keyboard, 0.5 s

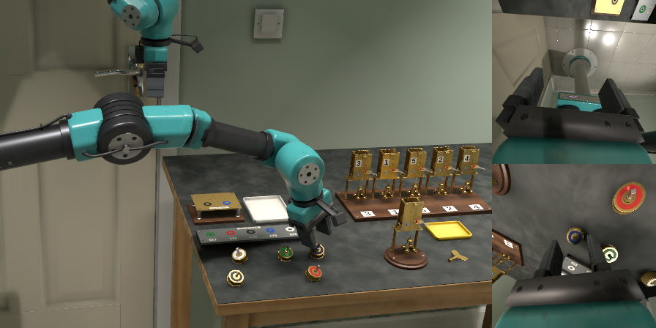R 209 874 1600, 28 95 16, -65 31 -70, 43. L -179 635 1861, 0 100 0, 11 0 -99, 94. Camera 936, 2 41 91, 100 -6 0

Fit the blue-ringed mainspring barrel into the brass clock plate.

R> d7 f31 w5 q2
